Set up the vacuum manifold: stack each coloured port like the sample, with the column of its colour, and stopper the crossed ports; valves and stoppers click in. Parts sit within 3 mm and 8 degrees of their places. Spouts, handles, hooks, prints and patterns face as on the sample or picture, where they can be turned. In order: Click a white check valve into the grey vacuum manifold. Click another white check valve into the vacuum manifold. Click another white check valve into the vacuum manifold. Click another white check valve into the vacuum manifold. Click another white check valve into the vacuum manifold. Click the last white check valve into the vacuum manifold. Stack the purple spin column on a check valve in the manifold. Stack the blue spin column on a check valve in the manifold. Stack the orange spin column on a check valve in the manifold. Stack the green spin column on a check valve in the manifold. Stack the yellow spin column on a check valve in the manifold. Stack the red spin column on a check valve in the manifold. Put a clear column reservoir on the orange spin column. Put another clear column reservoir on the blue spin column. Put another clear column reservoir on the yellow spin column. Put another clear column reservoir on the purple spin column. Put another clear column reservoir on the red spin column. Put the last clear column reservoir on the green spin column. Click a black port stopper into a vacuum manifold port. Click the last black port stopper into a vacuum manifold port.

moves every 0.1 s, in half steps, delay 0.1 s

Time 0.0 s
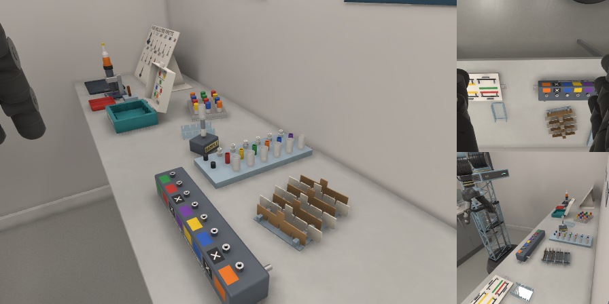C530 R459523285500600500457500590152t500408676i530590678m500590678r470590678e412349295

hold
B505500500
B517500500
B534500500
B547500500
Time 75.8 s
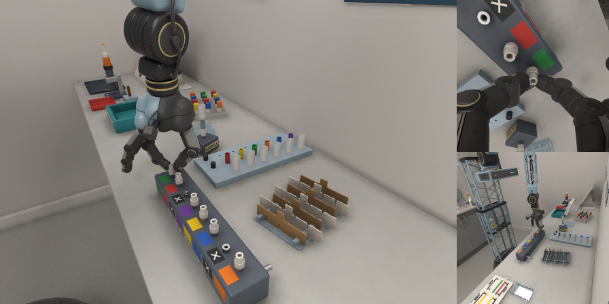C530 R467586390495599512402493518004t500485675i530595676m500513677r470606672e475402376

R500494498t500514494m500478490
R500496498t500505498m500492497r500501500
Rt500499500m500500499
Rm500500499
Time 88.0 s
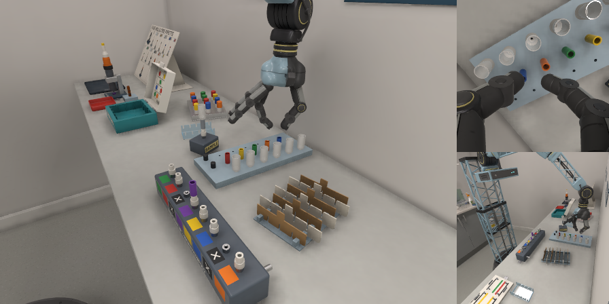C530 R535582435494600493400495504020t500477676i530625657m500521677r470625657e477431387

R508514510
hold
hold
hold
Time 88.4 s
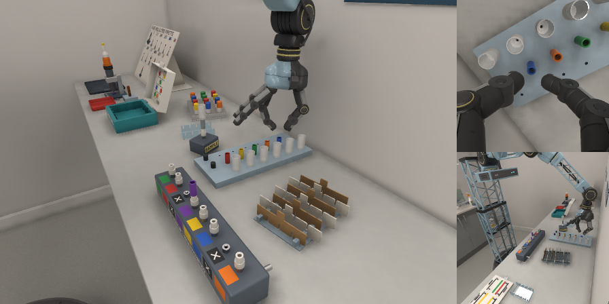C530 R537585439495600493400495504020t500477676i530625657m500521677r470625657e476437390

R500516498
R500530498
R498540500
R500538500
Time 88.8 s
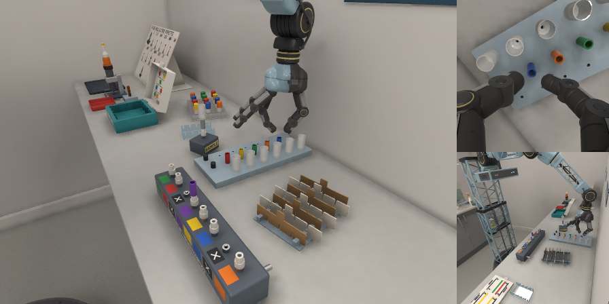C530 R537588439495600493400495504020t500477676i530625657m500521677r470625657e476440390

R500530500
R500522500
R500510500
R498504500
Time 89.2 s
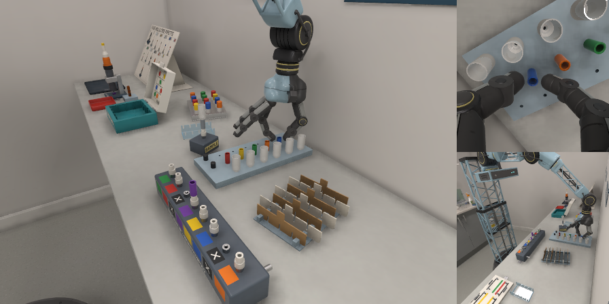C530 R537594439495600493400495504020t500477676i530625657m500521677r470625657e475446391

hold
hold
Rt500503500m500498500
R500502498t500505500m500496500
hold
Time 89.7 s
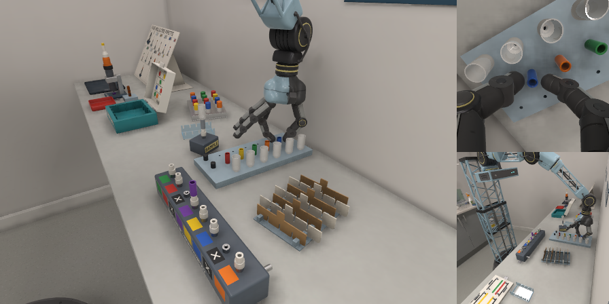C530 R537595439495600493400496504018t500478676i530625657m500520678r470625657e475446391

Rt500504500m500496500
Rt500504500m500496500
R500496500t500503499i500500501m500496499
R500484500t500509496i500495505m500486494r500494505
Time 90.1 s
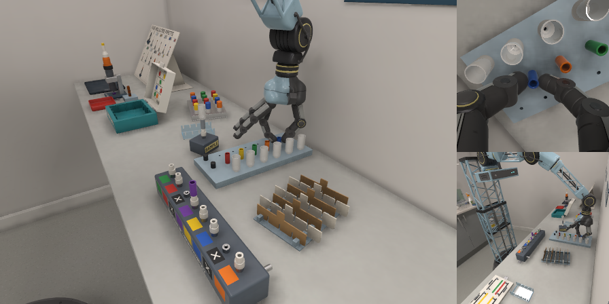C530 R537595438495600494400496504011t500482676i530625657m500517678r470625657e475447391

R499470498t500515493i500493506m500477489r500493506
R496456493t500516493i500491508m500475488r500492506
R492446484500502500500t500516493i500492507m500475488r500492506
R484440463500508500500i500492506r500492506
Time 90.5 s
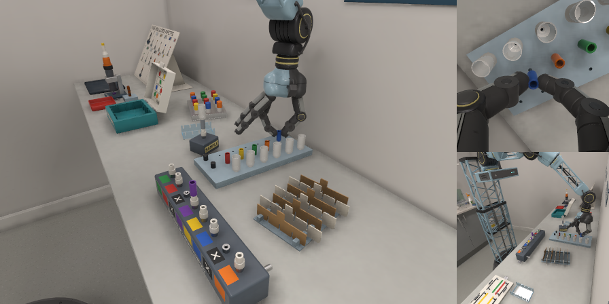C530 R537589438496600494400496504007t500484675i530617663m500515677r470617663e476440390

R475436444500514500500i500493505r500492505
R466440428500520502500i500495503r500492505
R462444419500526502500i500499501r500492505
R460454412500528502500r500492505
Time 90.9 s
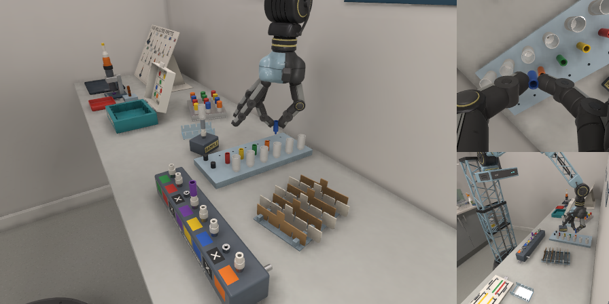C530 R531576426495600494401496515007t500484675i530605672m500515677r470607669e477421383

R458460409500530502500r500492505
R455468408500530502500r500492504
R455472407500532502500
R456476405500532502500e492442459
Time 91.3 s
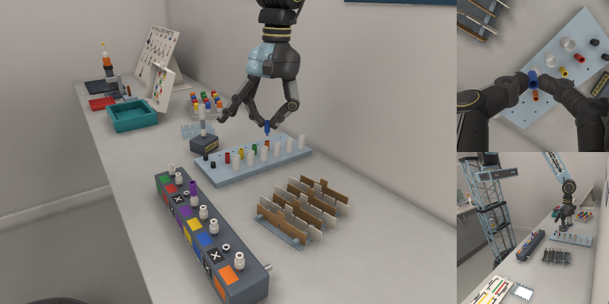C530 R522568407495600496407496536007t500484675i530606671m500515677r470598675e477404373

R456480405500534502500r500497501
R456484405500534502500
R454490404500534502500
R454492402500532502500
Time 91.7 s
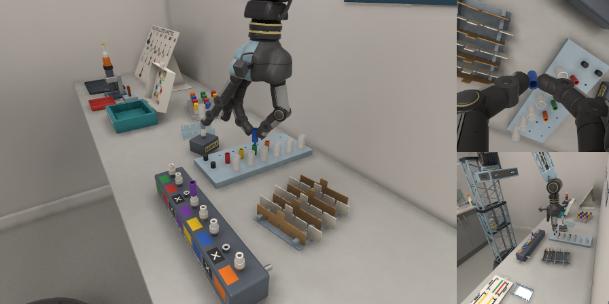C530 R513565387493600497418496557007t500484675i530607671m500515677r470594676e475392364

R454496404500530502500
R454500404500530502500
R454504402498530501500
R456510405500528500500
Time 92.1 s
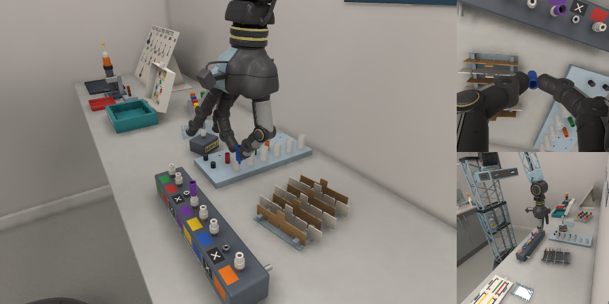C530 R503564367492600499433495574007t500484675i530607671m500515677r470594676e474387353

R455516408500524500500
R459522416500520502500
R466524430500514500500
R477526451500508500500
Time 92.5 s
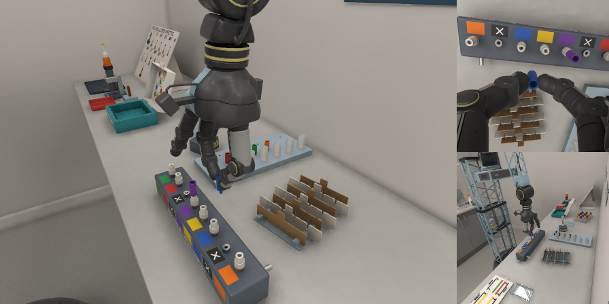C530 R495568349492600500446495584007t500484675i530607671m500515677r470594676e474386341

R486524472
R495516488
hold
hold
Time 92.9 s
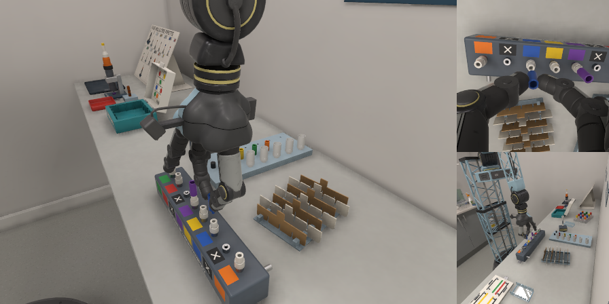C530 R492572343492600501448495585007t500484675i530607671m500515677r470594676e475390336

hold
R502508500500500502500t500519492m500471486r500501500
R502518500501500504500t500522489m500466481
R502522500t500523489m500465481
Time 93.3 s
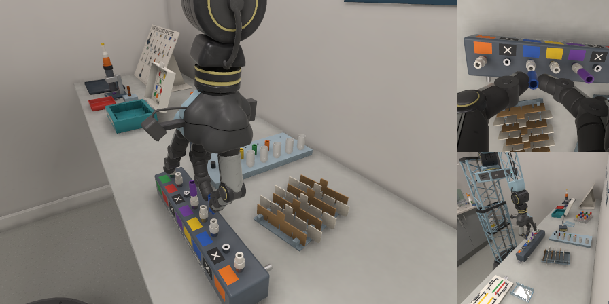C530 R492573343491600500448495585007t500484675i530607671m500515677r470595676e475390336

R500518498r500499500
R498516500t500522489
R498514500
R500514500m500466482
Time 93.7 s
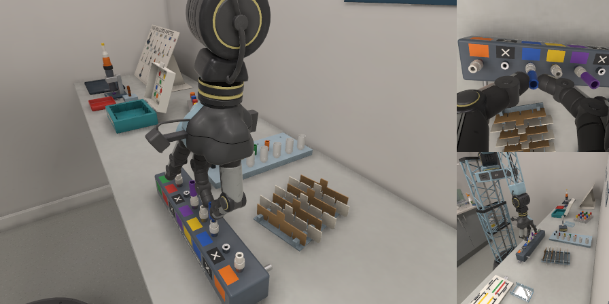C530 R492577343490599501448494585006t500485675i530607671m500514677r470594676e476395335

R500516500
R500518500
R498518501m500465481
R498514501
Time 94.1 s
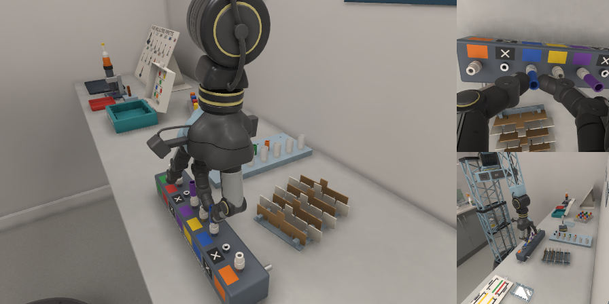C530 R492579343490599501448494585006t500485674i530607671m500515677r470594676e477397335

Rt500522489m500463479
Rt500523489
hold
Rt500518492i500501499m500471486
R500506502t500506498i500501500m500489497
R500502502t500499500m500499500
R500502502i500501499m500500499
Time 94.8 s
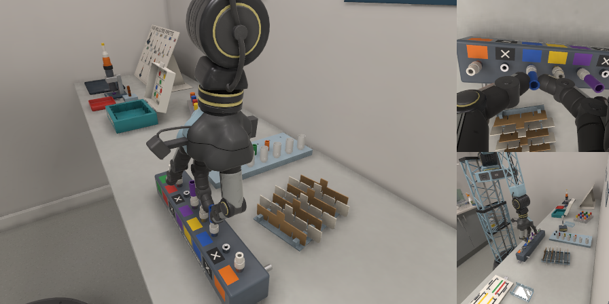C530 R492579343490600501448494585007t500485674i530605672m500515677r470594676e477397335

Rm500500499
Rt500500499i500498501m500500499
R500498500t500498499m500502500
R500484500i500498502m500502500
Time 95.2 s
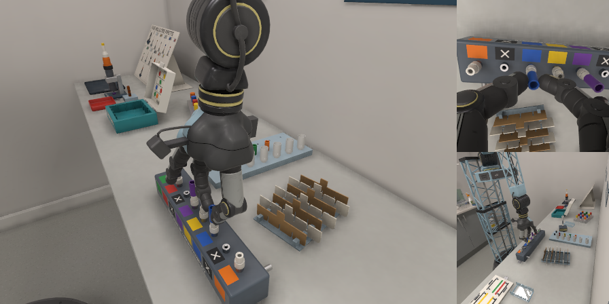C530 R492579343490599501448494585011t500483675i530606671m500517677r470594676e477397335

R501468504
R508466518500502500500
R515474539500504500500t500498501i500508495r500510495
R524486563500510500500t500497502i500514490m500502501r500517491
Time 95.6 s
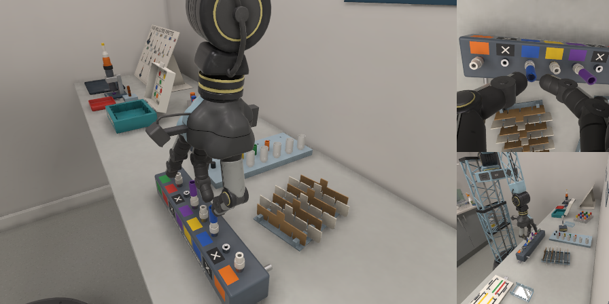C530 R493574344490600501449494586014t500481674i530604673m500518677r470594676e476392336

R531494582500518498500t500497502r500517491
R537502592499526498500t500497501i500507495r500519487e505510581
R538506596499532498500i500505496r500514490
R538508596499534496500i500505496r500511492
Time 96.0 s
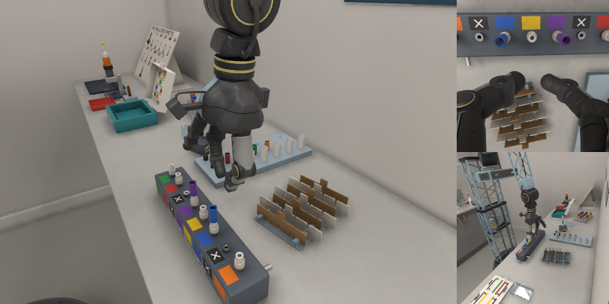C530 R499572360491600502459495591018t500478675i530615665m500520678r470613666e476392348

R535510591499536496500i500506494r500506495
R534510587501536496500i500507494
R534510587501536496500r500502498
R533510584499534496500
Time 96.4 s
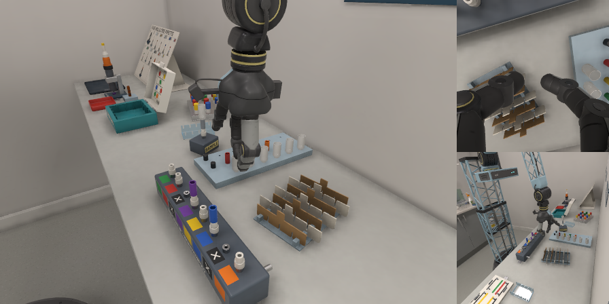C530 R506574379494600503484496599020t500477676i530620661m500520678r470622659e476396364

R531510584499534496500
R533510584499536496500
R534510587501536496500
R536512589501536496500
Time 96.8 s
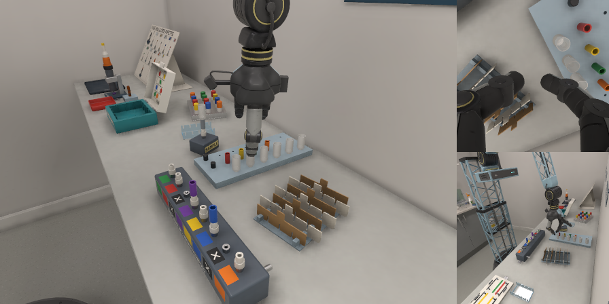C530 R513576397497600504510496599020t500477676i530625657m500520678r470623659e474400379

R535514591499534496500
R536514595499532496500
R536516595499530496500
R534518587501526496500
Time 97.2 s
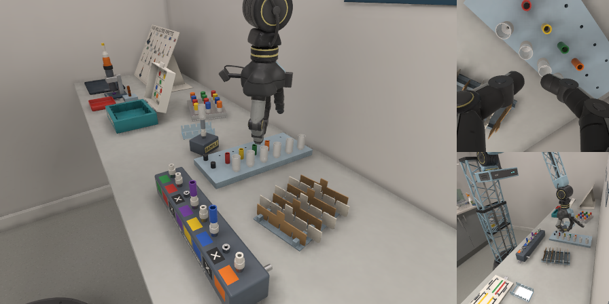C530 R520579416500600504534496594020t500477676i530625657m500520678r470623659e470407395

R529520573501520496500
R521522550500510498500
R513520530
R505514512500500498500
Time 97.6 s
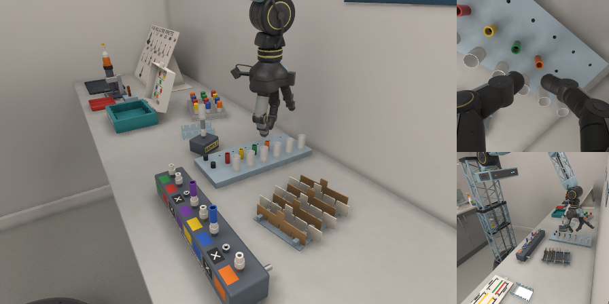C530 R526583432502600503548496588020t500477676i530625657m500520678r470623659e467417407

hold
hold
R500516502
R500532502e501530506
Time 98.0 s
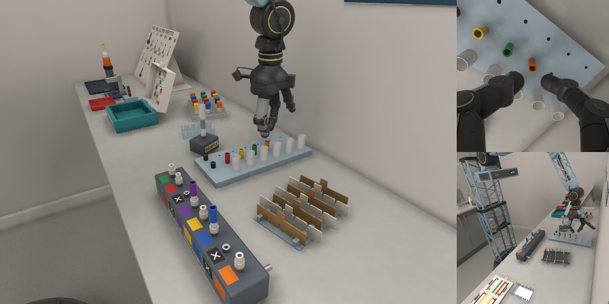C530 R527585433502600504548496588020t500477676i530625657m500520678r470623659e466419408

R498542501e500540510
R500536502
R500530500
R500522500
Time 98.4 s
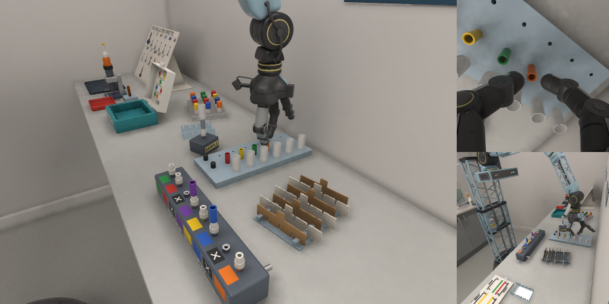C530 R527592434502600503548496588020t500477676i530625657m500520678r470623659e466426409

R500512500
hold
hold
hold
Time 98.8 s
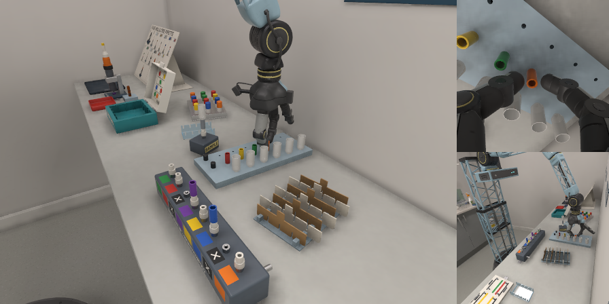C530 R527595434502600504548496588020t500477676i530625657m500520678r470623659e467429409

R500500498t500501500m500499500r500502498
R500502498t500504500m500496500
hold
Rt500504500m500496500
Rt500504500m500496500
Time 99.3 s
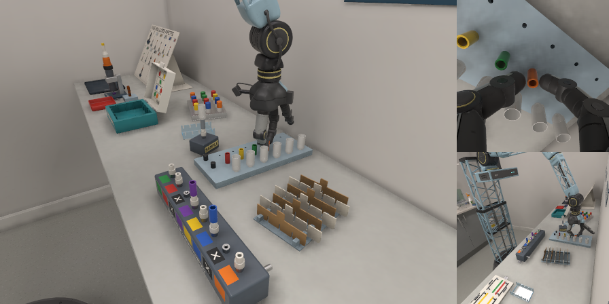C530 R527596433502600504548496588015t500480675i530625657m500517678r470622659e467429409

R500496500t500502499m500497499
R500484500t500508497i500497503m500487495r500499500
R500470500t500514494i500493506m500477489r500496503
R499454496t500516493i500491508m500475488r500493506
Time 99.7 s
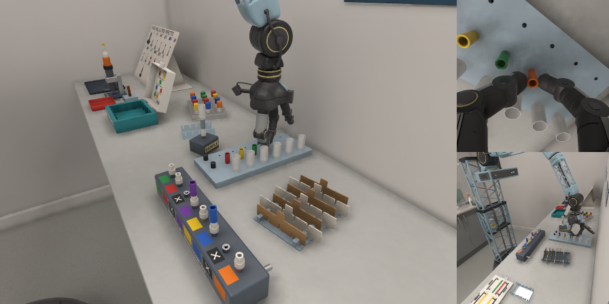C530 R527594433502600504548496588010t500482675i530624657m500515678r470621660e467428409

R497446487t500517493i500492506m500475488r500494505
R494438468i500492506r500495503
R487434445i500493505r500496503
R482438423i500497502r500497502
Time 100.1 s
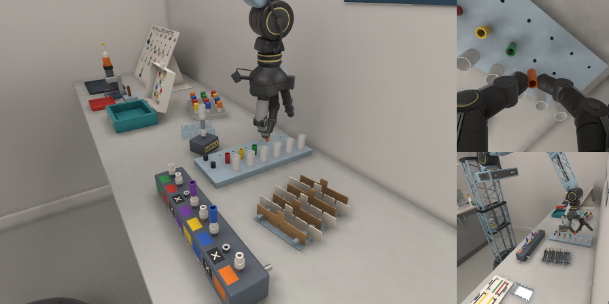C530 R526584431503600504548495588007t500483675i530611668m500514677r470611668e467417407

R477448408
R476460397
R475468393
R475476391r500499501
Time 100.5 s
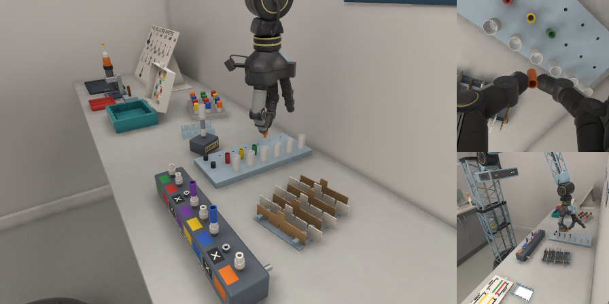C530 R522573413503600504548495588007t500483675i530605672m500514677r470608670e469401395

R473482390
R473486390
R474488389r500500499
R474490389
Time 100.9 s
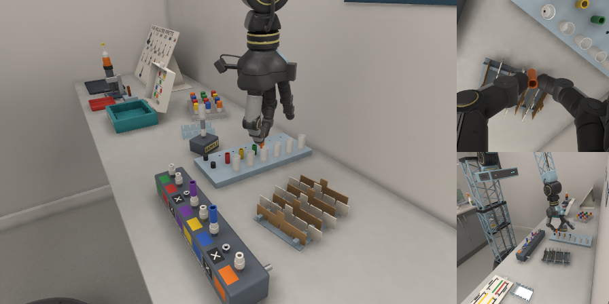C530 R517568390503600504548495588007t500483675i530605672m500514677r470606671e472392378

R474492389
R474496389
R474498389500502502500
R473498390
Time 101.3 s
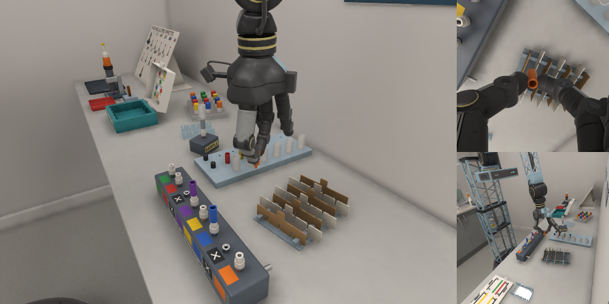C530 R512567367503600504548495588007t500483675i530605672m500514677r470602674e474388359

R473500390500500502500
R473504390
R475508391
R477512402
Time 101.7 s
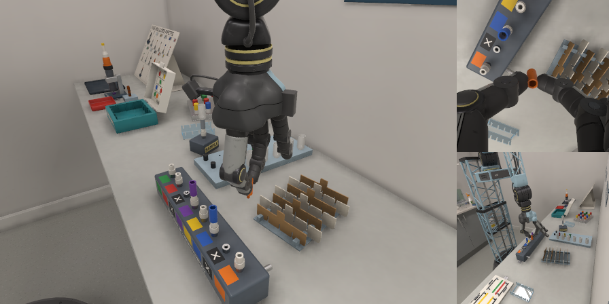C530 R507567344502600504548496588007t500483675i530605672m500514677r470602674e474387340

R479514419
R487518445
R493520469
R497514489
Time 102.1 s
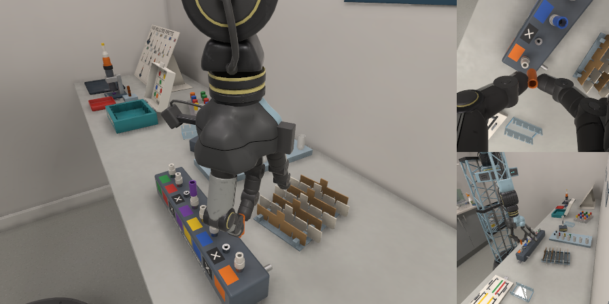C530 R503570326502600504548496588007t500483675i530605672m500514677r470602674e473389325

hold
hold
hold
hold
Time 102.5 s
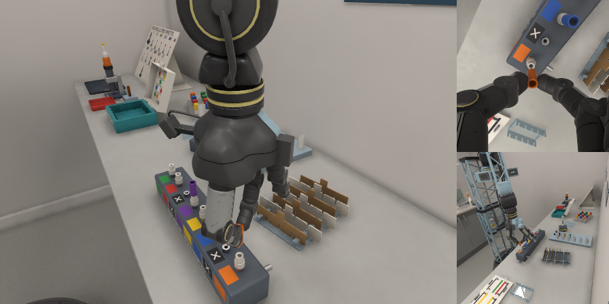C530 R502572325502600504548496588007t500483675i530605672m500514677r470602674e473390324

R502510499t500521490m500468483
R502518499502500499500t500523489m500466481
R502520499
R500516498
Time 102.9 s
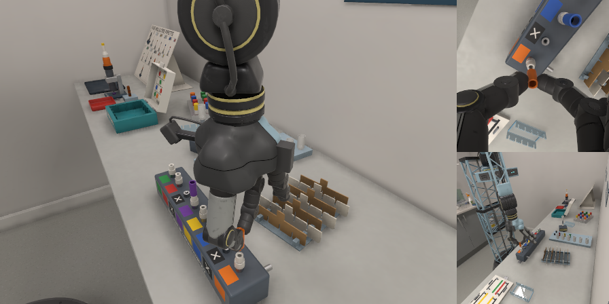C530 R503574325503600504548495588007t500484675i530605672m500514677r470602674e474392323

R498516501
R500516502
R500514500
R500514500
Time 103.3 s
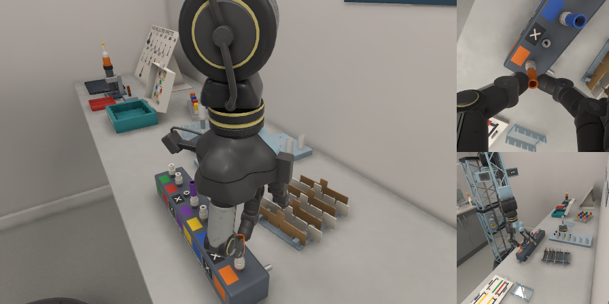C530 R503577325503600504548495588006t500484675i530605672m500514677r470602674e474395321

R498518500
R498518500
R498514500
Rm500464480r500506496
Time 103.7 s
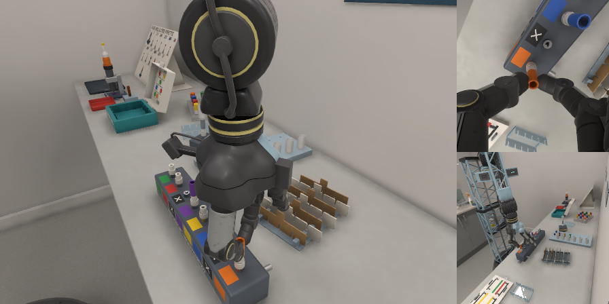C530 R503579325503600505548495588006t500484674i530605672m500514677r470602674e475397321

Rt500523489m500463479
Ri500503498
Rt500518492i500502499m500471486r500505497
R500506500t500506498i500501499m500489496r500501499
R502502500t500499500i500500499m500499500r500499500
Ri500499500m500501500r500499501
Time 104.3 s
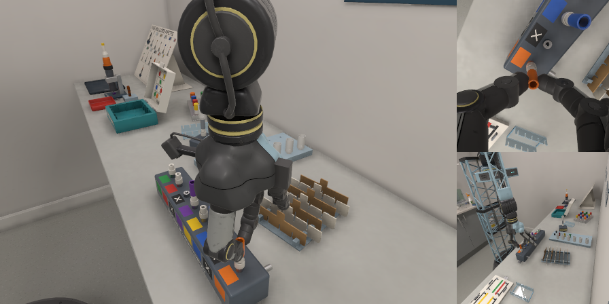C530 R503579325503600505548495588007t500484674i530606672m500514677r470603673e475397321

Rt500499500
Ri500501500
R500498502t500497500i500504498m500503500r500508495
R500482502
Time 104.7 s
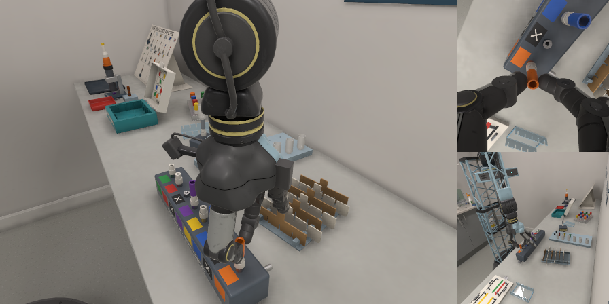C530 R503579325503600505548495588011t500482675i530605672m500516677r470599676e475397321

R500466502t500497500m500503500
R501456511t500499500m500501500
R503456528i500506496m500501500r500509495e492460533
R508468558t500499501i500511492r500510493
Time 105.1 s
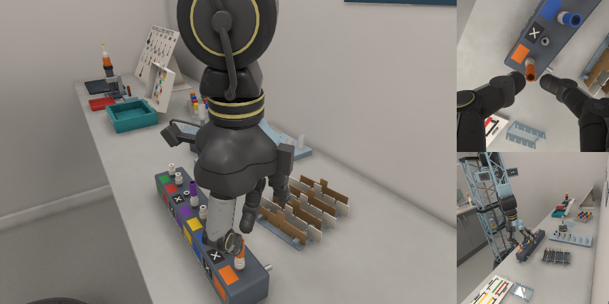C530 R503573325503600505548495588017t500479675i530608670m500519677r470602674e473392322

R513480581m500502501r500515489
R514494600t500499501i500507494
R517502607t500499500i500506495r500512490
R518508612t500499500r500508493
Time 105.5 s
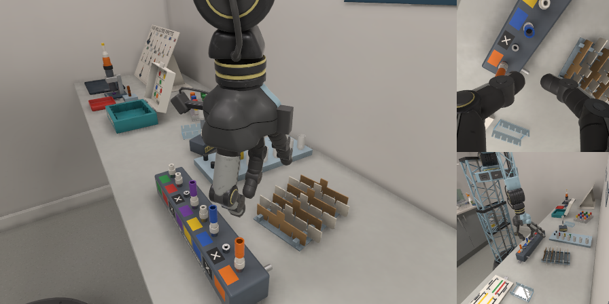C530 R505569341503600505548495588019t500478676i530618663m500520678r470616664e474388336

R518512612r500506495
R516514611i500504496
R514518609
R516518609i500503497
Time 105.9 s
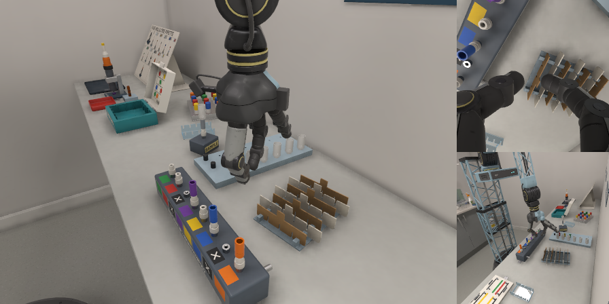C530 R508571364502600504548495588020t500477676i530622659m500520678r470625657e475391356

R518518612i500505496
R516518611498500500500
R516520609i500503497
R516520609e481530594
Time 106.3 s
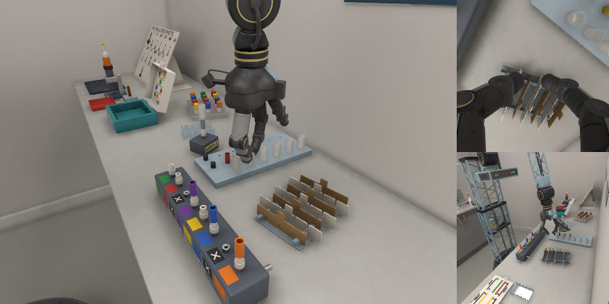C530 R512575387502600504548496588020t500477676i530624657m500521678r470625657e474396376

R516520609e480536590
R518520610e477536585
R517522607e477540579
R515522598
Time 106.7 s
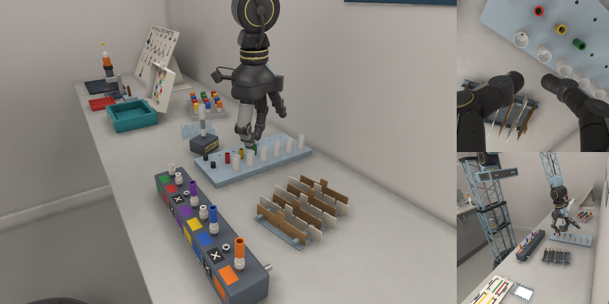C530 R515579410502600503548496588020t500477676i530625657m500521678r470625657e470404395

R511522581
R507522555
R505522530
R503514511
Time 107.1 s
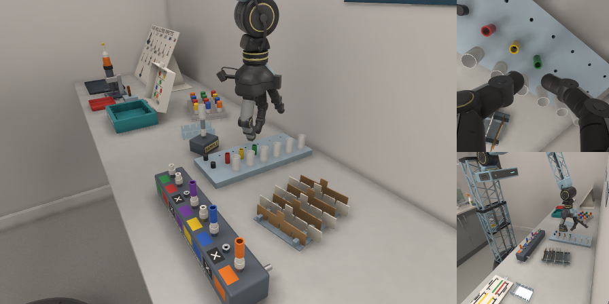C530 R517584427502600503548496588020t500477676i530625657m500521678r470625657e466412407

hold
hold
hold
R500514500
